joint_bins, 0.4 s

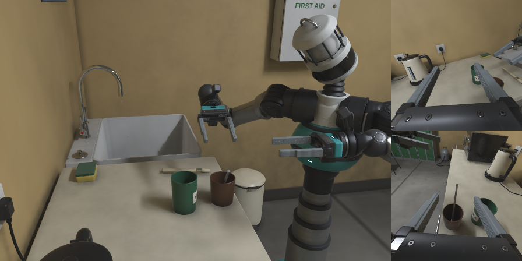R joints -37 49 68 139 -65 67 -27, 294 -254 202, 67 63 -38, 69 -73 1, 80. L joints 68 58 -63 142 35 -29 -133, 379 -33 262, 53 -84 -7, -85 -53 -9, 80. Torso joints 228. Camera 1112 205 598, -77 -52 -37, -56 83 1

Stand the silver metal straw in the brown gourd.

done
